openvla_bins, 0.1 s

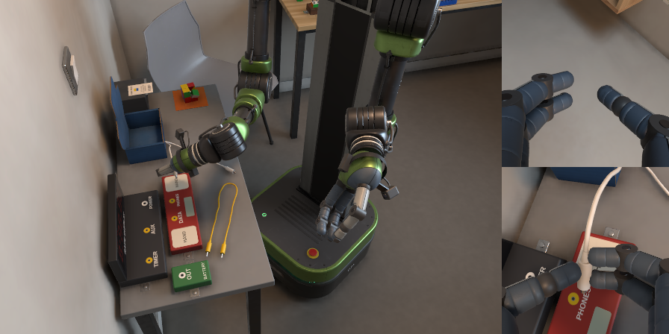R -220 6 1200, -48 22 85, 79 -31 53, 5, tips 0 -12 127, 12 10 130, -12 10 130. L 144 112 733, -46 88 -14, 26 -2 -96, 23, tips 0 20 145, 12 -19 147, -12 -19 147. Base. Camera 979, -2 -68 -73

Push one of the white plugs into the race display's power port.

119 134 123 145 113 130 0 128 128 128 128 128 128 128 128 128 128 128 128 128 128 128 46 128 128 128 128 128 128 128 128 128 128 128 128
